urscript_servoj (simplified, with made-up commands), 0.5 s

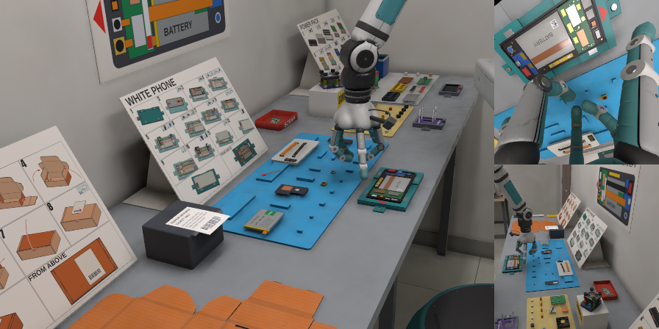R joints -20 28 122 1 29 29, 476 150 63, 1 1 -100, 99 -17 1, 16, tips 0 -16 133, 109 -35 133, 9 13 133, -9 13 133, -112 -36 129. Torso joints 705. Base. Camera 519 1361 576, 16 -90 -39, -99 -15 -6
servoj([-0.3408, 0.4880, 2.1273, 0.0095, 0.5106, 0.5043])
rq_move(229)
set_thumb([0.000, -0.016, 0.133])
set_index([0.109, -0.035, 0.133])
set_middle([0.009, 0.013, 0.133])
set_ring([-0.009, 0.013, 0.133])
set_little([-0.112, -0.036, 0.129])
set_torso([0.705])
set_base([0.000, 0.000, 0.0000])

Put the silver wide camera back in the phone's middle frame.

servoj([-0.2280, 0.5363, 2.0390, 0.0067, 0.5450, 1.0903])
set_index([0.112, -0.036, 0.130])
set_middle([0.009, 0.013, 0.132])
